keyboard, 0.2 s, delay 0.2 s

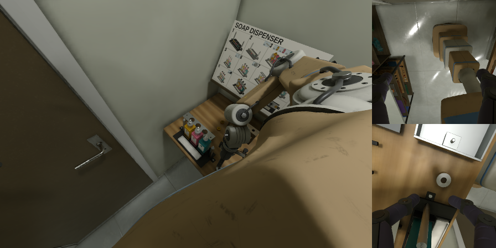R 178 637 236, 1 100 0, -56 1 -83, 44, tips 0 -30 146, 0 30 146. L -381 219 23, 12 98 -14, 77 0 64, 126, tips 0 75 146, 0 -74 147. Base. Head -40 55. Camera 1582, 0 82 57, 100 0 0

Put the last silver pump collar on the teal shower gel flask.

R> a2 f6 s4 L> a1
